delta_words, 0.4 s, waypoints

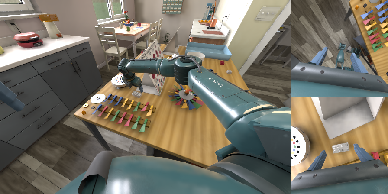R -68 432 535, 17 94 30, 87 0 -49, 88. L -345 177 140, -2 100 0, 90 2 43, 73. Base. Head -20 44. Camera 1298, 0 69 72, 100 0 0

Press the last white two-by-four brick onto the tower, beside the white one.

R right 3 down 47 away 3 tipnear 1 cw 1 B500500500 E501500
